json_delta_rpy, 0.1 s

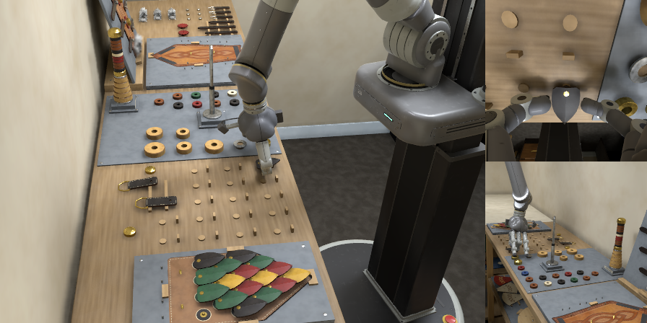R 384 -111 20, -17 -1 -99, -23 -97 4, 40, tips 0 -33 158, 30 125 157, 0 31 160, -30 124 158. Base. Camera 864 953 861, -30 -75 -59, -93 36 2

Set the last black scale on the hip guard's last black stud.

{"arm": {"position": {"x": 0.0, "y": 0.1, "z": -1.3}}}
